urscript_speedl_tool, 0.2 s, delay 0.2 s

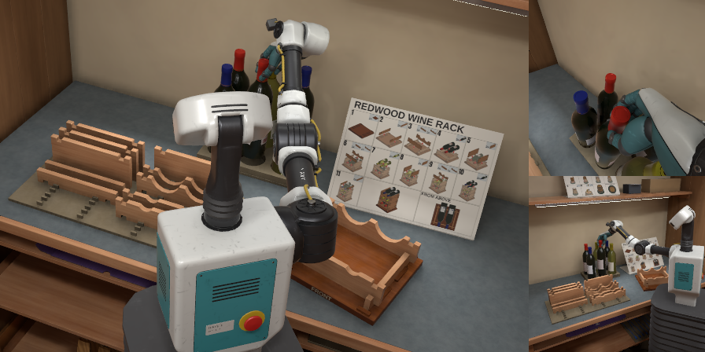R 88 948 1690, -46 89 -3, -6 0 100, 21, tips 15 33 123, 24 67 124, 3 70 123, -12 77 122, -27 79 109. Base. Camera 1262, 6 61 79, 100 -10 0

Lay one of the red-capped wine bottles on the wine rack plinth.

speedl(in_tool([0.019, -0.014, -0.022, 0.04, -0.02, -0.06]), a=5)
rq_move(239)
set_thumb([0.000, 0.000, 0.000])
set_index([0.000, 0.000, 0.000])
set_middle([0.000, 0.000, 0.000])
set_ring([0.000, 0.000, 0.000])
set_little([0.000, 0.000, 0.000])
set_base([0.000, 0.000, 0.00])
